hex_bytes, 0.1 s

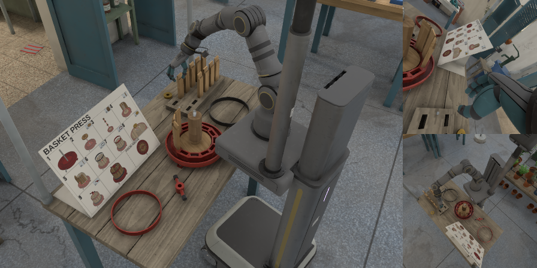R -100 908 1261, 1 100 0, -90 0 -44, 28, tips 13 19 104, 18 59 105, 4 60 105. Base. Camera 1108, 0 70 71, 100 0 0

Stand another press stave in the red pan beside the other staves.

7587EE8087E380A9DEA72800800800800800800800800800800800800
